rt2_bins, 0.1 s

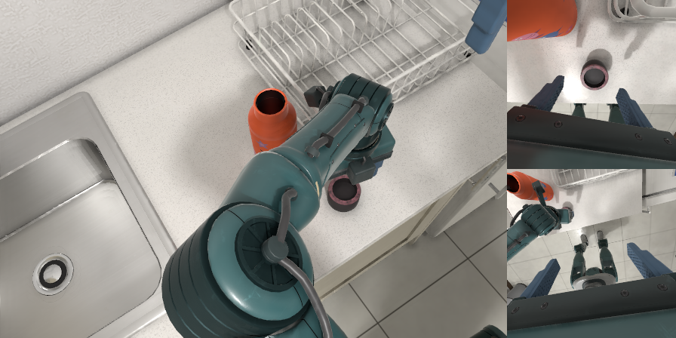R 409 -83 1340, 0 0 -100, 0 -100 0, 110. L 472 40 997, -1 1 -100, -22 -98 -1, 85. Camera 270 266 1661, 41 -15 -90, -53 -84 -10

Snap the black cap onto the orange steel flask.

0 128 128 128 128 128 128 0 128 128 128 128 128 128 57
